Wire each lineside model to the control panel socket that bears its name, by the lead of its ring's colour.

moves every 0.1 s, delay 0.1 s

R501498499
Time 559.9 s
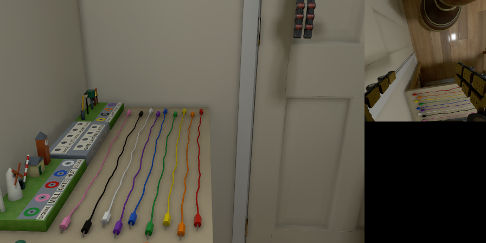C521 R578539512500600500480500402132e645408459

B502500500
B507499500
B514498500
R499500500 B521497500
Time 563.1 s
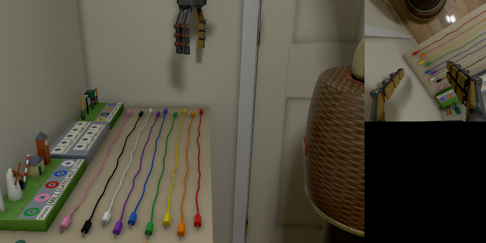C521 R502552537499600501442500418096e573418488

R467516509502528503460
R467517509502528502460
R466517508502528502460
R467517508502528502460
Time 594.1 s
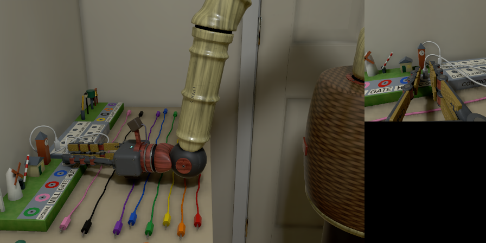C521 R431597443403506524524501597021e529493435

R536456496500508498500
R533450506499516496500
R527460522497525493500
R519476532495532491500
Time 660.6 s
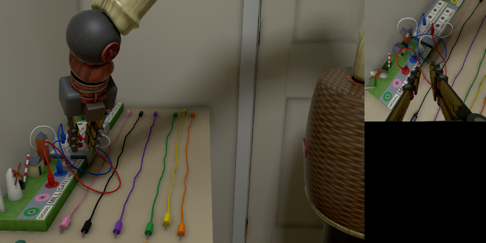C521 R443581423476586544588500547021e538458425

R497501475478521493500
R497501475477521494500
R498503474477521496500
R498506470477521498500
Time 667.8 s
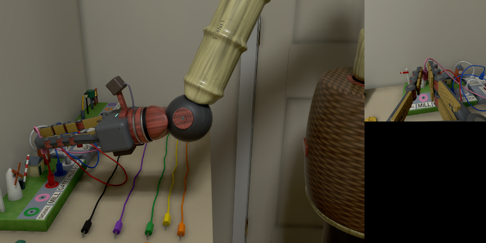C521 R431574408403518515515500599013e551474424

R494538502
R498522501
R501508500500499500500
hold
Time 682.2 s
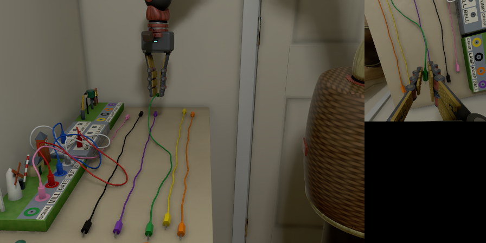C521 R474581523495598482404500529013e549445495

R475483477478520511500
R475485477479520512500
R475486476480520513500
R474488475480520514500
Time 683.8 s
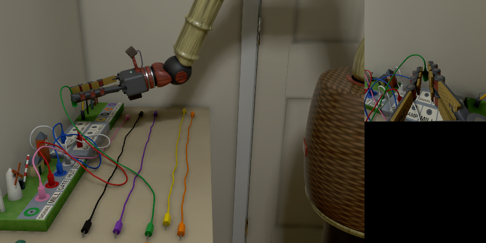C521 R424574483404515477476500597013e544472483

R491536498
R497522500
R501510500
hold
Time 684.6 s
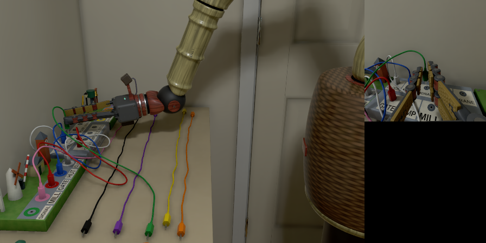C521 R420588482403511480480500598013e537489481

hold
R503498501
R504498502
R503500502
R502503501
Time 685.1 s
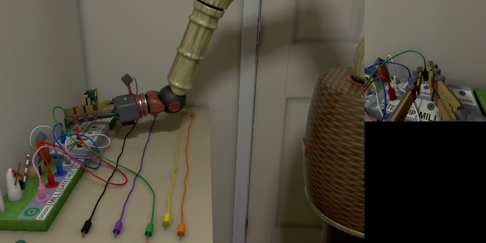C521 R420588482403511480480500598013e537489481

R501505500
R501504500
R501503500
R502503500
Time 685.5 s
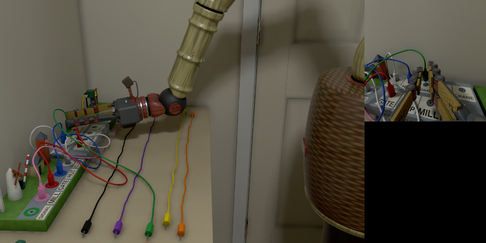C521 R420590482403511480480500598013e536491482

R502504500
R503505500
R503506500
R504507499
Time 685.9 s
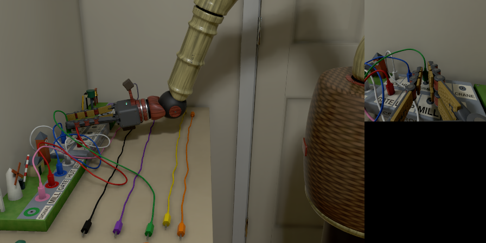C521 R420591482402510480480499598013e536493482

R504508499
R505508499
R506509499
R506511499
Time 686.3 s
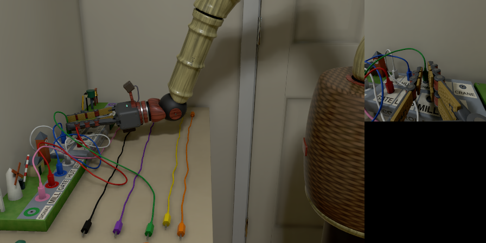C521 R420593482402508480480499598013e536494482

R507512499
R507514499
R506512498
R507513498
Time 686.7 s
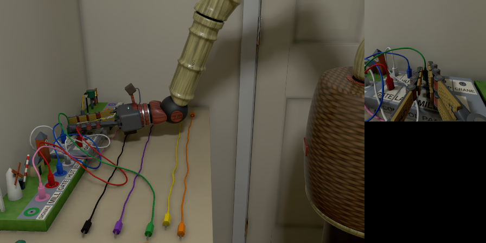C521 R421594482402508480480499598011e535496482

R507515498
R508516498
hold
R500498500500500500500
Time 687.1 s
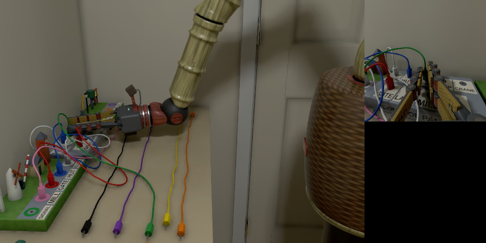C521 R421594482402506480480499598011e535497482

hold
hold
hold
hold
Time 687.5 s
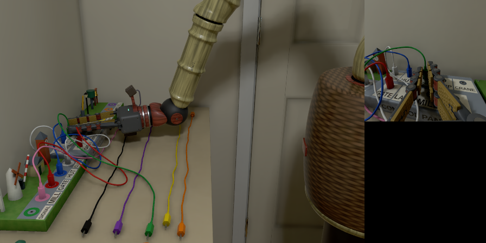C521 R421595482402507480480499598011e535497482

hold
R501497500500500501510
hold
hold
hold
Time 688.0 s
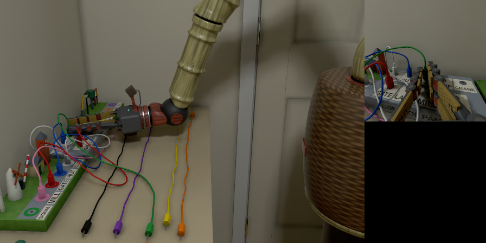C521 R421595482402507480480499598011e535497482

hold
R501498500
hold
hold
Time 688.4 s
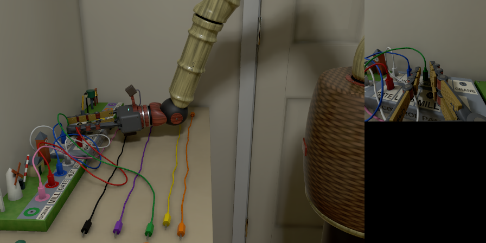C521 R421594482402506480480499598021e535497482

R506497501
R519492503
R532481504500498499500
R540463502500492497500
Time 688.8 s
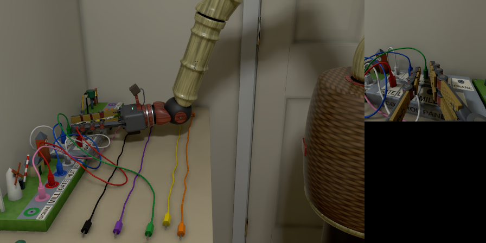C521 R426593483402507480480499598021e537495482

R539455495501484495500
R533463483503474492500
R525479475505467490500
R517488474507464489500
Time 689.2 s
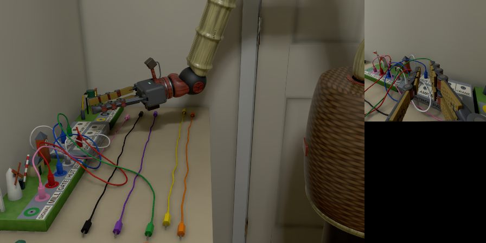C521 R440579478411516457456499590021e546477488

R513493477508464490500
R511493480509463491500
R511495481510463492500
R509495481512463493500
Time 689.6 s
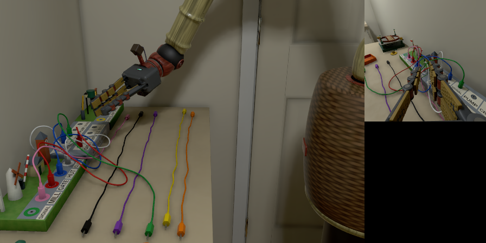C521 R445576469445533423418499558021e543471494

R508496479512464495500
R507495478513464497500
R508496477513464498500
R507495477514464500500
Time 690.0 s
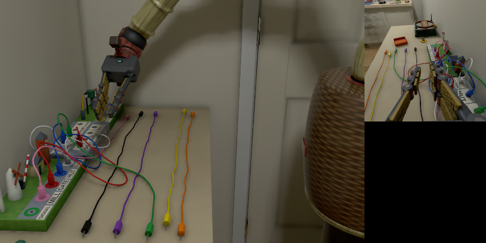C521 R448575461489549414401498511021e533473492

R508496476513464501500
R508496475513465503500
R509497475512465504500
R509496474512464506500
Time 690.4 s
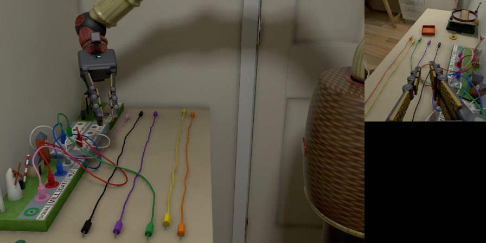C521 R451574451528564429407498462021e523478481

R510497474511464507500
R511497473510465508500
R512497474508465509500
R512497475507465511500
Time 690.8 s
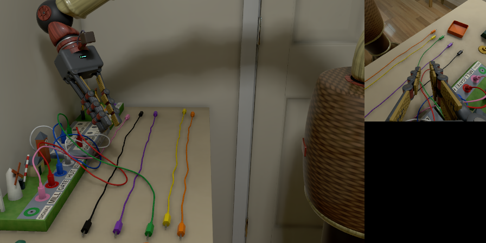C521 R455574440549577459437499422021e518478465

R513498475506464512500
R514498475504465512500
R514497475503465512500
R514498476501465512500
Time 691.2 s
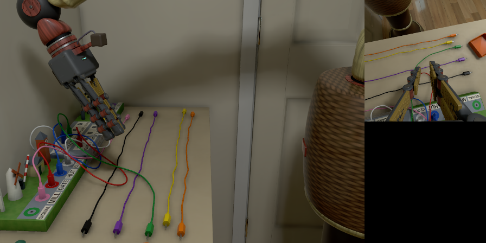C521 R459574429548587490482499402021e522471448

R514499476500465513500
R515499477498465513500
R515499477497465512500
R516499478495465511500
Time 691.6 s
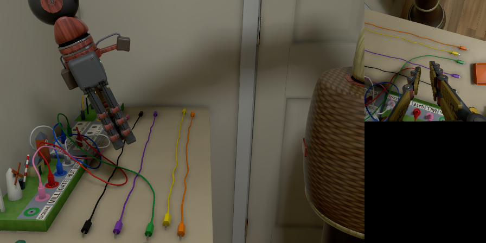C521 R465574419531595510532500405021e532460437

R515500478494465511500
R515500479492465510500
R516502478491465509500
R516504477490466507500
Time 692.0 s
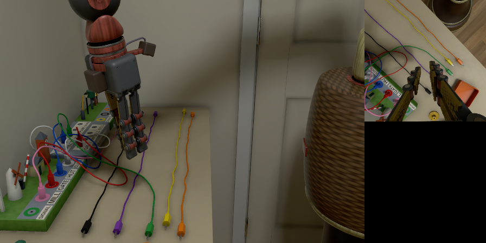C521 R471575410510599512573500432021e546450432

R517507474489466506500
R519513469488465505500
R520523469489468503500
R515537477491476502500
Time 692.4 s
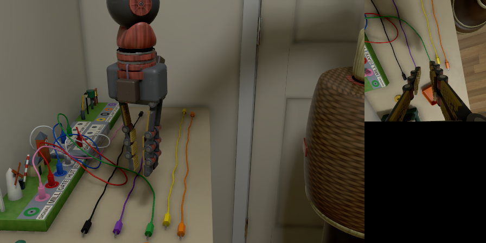C521 R478580398499600498597501475021e554445431

R509544486494486501500
R504540495497494500500
R502527499
R502512502499500500500
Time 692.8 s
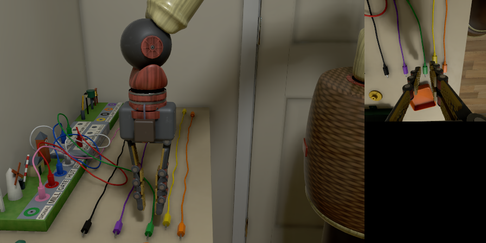C521 R481597392499600492600501493021e551453428

hold
hold
hold
R501499500
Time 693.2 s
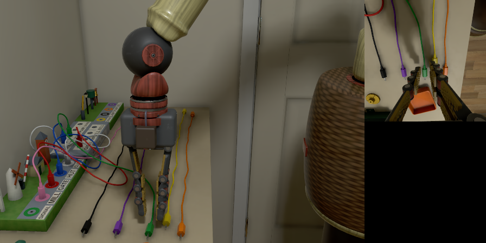C521 R481598393499600491600501493021e550455428

hold
R501499499
hold
R502498500
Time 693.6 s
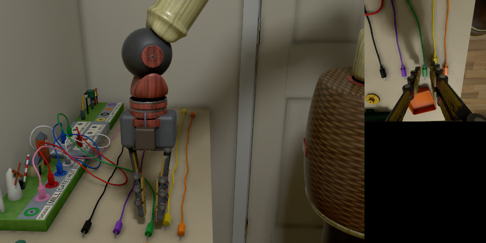C521 R481599392499600491600501493021e550455428

hold
hold
hold
R499499500
R497500499500501500500
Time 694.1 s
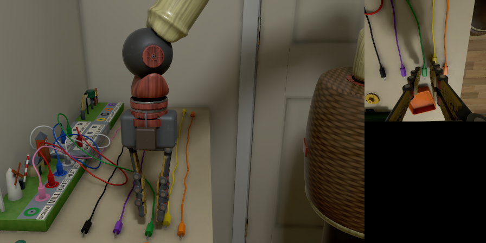C521 R481599392499600491600501493021e550455428

R498501499
R500502500500501500500
R501503500
R501504501
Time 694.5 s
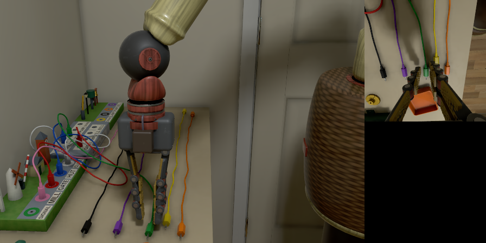C521 R480600392499600491600500491021e549456428

R501504501
R501503501
R501503500
R501503500
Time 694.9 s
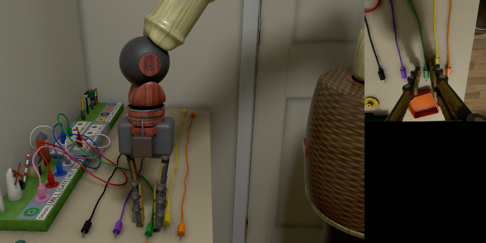C521 R480602392499600491600500491021e548458427

R501504501
R501503501
R501503501
R501503501
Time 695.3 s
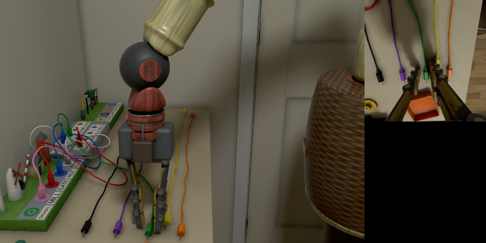C521 R480604392499600491600500491021e547459427

R501498501
hold
hold
hold
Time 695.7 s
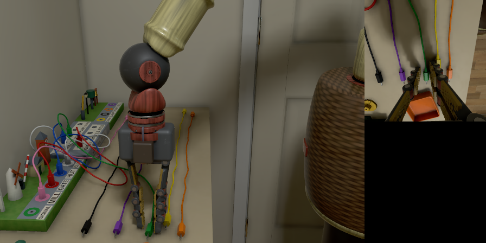C521 R480605392499600491600500491021e547459427

hold
hold
R502498500500500500479
hold
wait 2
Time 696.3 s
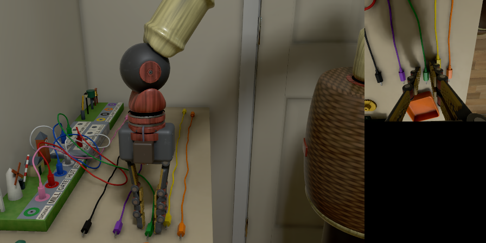C521 R480605392499600491600500491021e547459427

hold
hold
hold
hold
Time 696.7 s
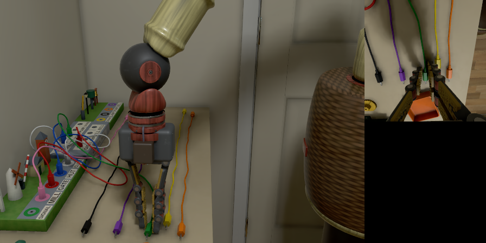C521 R480605392499600491600500491013e547459427

R501498501
R501489503
R501476507
R496461515500493500500
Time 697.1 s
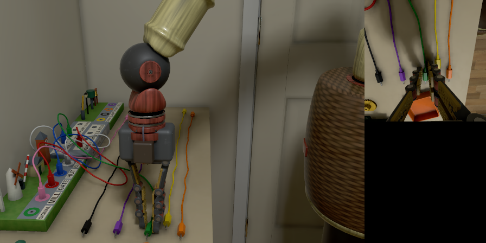C521 R480604392499600492600500491013e547459427

R491453525500485500500
R485456528500477500500
R483467527501473500500
R483478524504471500500
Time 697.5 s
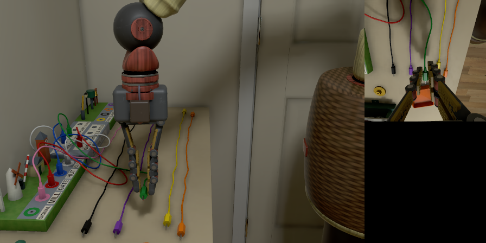C521 R476587400500600491600501509013e551449434

R483481521507472502500
R484482519510473504500
R485483517513475507500
R486484513514476510500
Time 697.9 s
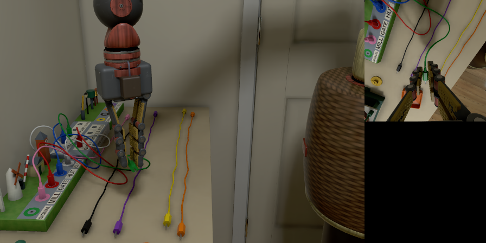C521 R469580409500600499588501547013e550447436

R486485510515477512500
R485486505515478514500
R483487501514479515500
R482487496513479517500
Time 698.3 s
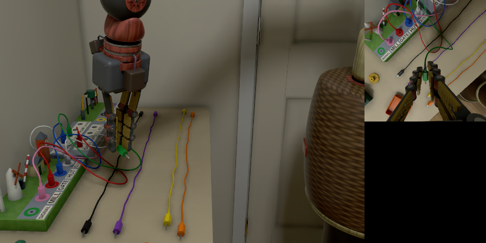C521 R463574413482597516568500573013e554445433

R484489493511479518500
R485491489510478519500
R486493487508478519500
R486494485507479520500
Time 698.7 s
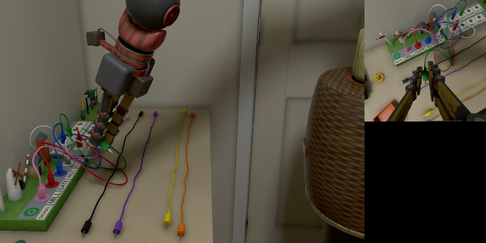C521 R455570411454586522544500590013e561445431

R487495483505479520500
R488497483504482519500
R490498485502486518500
R490499488502489517500
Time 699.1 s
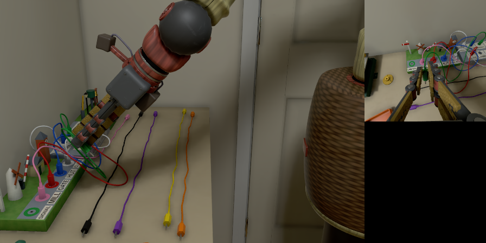C521 R449569405429569513518500598013e570454433

R488499488501490518500
R485500487501492520500e488522492
R482503485500494522500e478523487
R477507487500496523500
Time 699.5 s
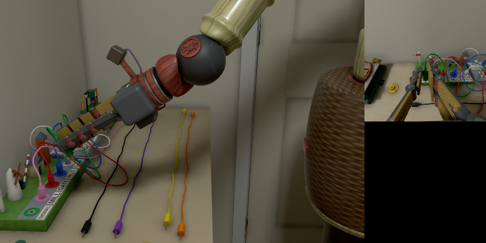C521 R443568400413549505505499600013e573465434

R474512490499497523500
R476517494499498521500
R481527497499499516500
R485536500499500511500
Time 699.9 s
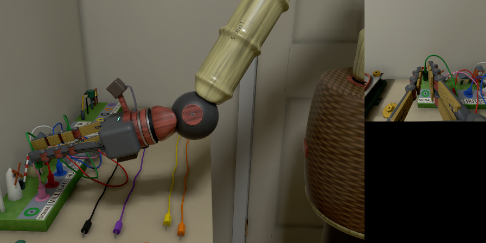C521 R432573396402521501501500600013e563482429

R490536501499500506500e473539488
R494529501e475525490
R499516501e483512494
R502507501e492507497
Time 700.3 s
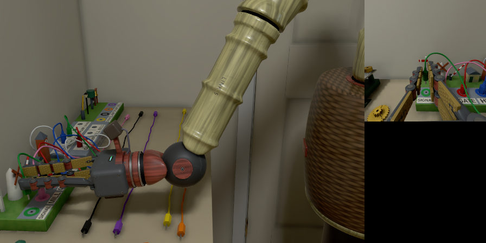C521 R427587396401510501501500600013e554497425

Re496504499
R501498500500500500500
hold
hold
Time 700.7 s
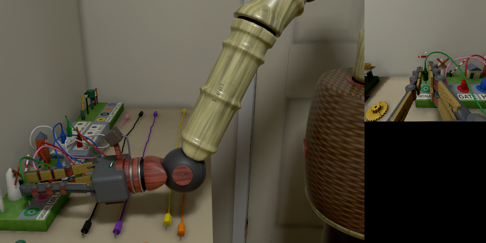C521 R427589396401510501501500600013e552498424

R502498500
Re496501497
R503499500
R502502500
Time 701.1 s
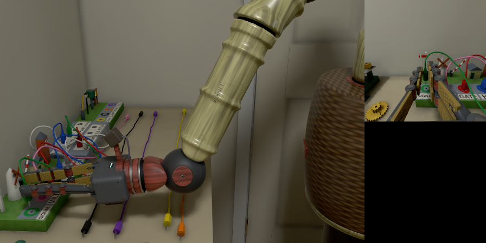C521 R427589395401510501501500600013e552498424

R502505501
R502504501
R501503501
R502504501
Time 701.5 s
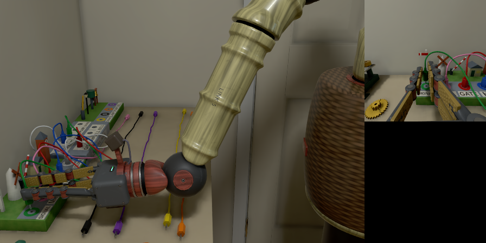C521 R427591395401510501501500600013e552499423

R501504501
R501504501
R501504501
R502506501
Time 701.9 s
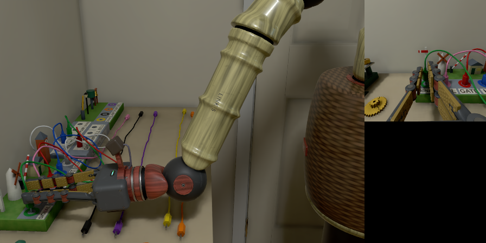C521 R427593396400510501501500600013e551501423

R503505500
R504505501
R504505501
R505507501
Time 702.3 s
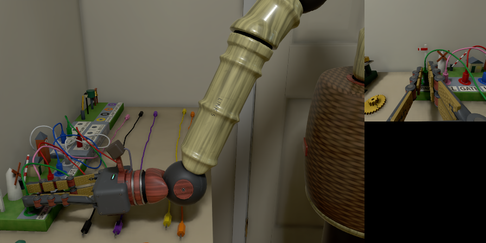C521 R427595396400509502502500600013e550503423

R505508501
R506510501
R506511502
R507511502
